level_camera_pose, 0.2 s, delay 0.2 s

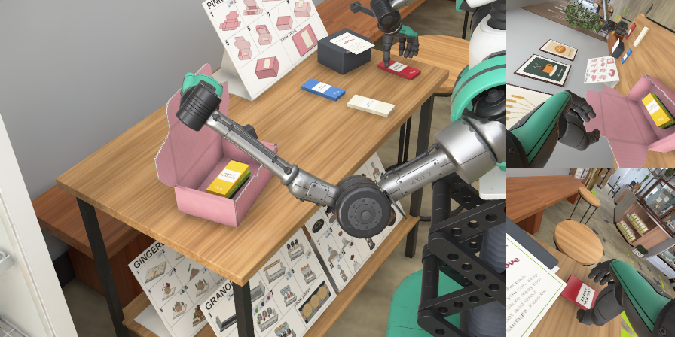R 355 999 1761, 0 100 1, 69 0 72, 64, tips 15 8 124, 21 87 125, 4 86 125, -13 87 121, -27 89 109. L -159 749 1136, -42 79 45, -37 31 -88, 22, tips 15 -28 124, 21 -65 125, 4 -65 125, -12 -67 122, -28 -68 109. Base. Camera 1040, -4 62 79, 100 6 0
R589750690500600501569500572064t500500500i500500500m500500500r500500500l500500500 L460687534458579545463531412022t500500500i500500500m500500500r500500500l500500500 B500500500

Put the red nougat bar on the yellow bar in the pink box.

hold
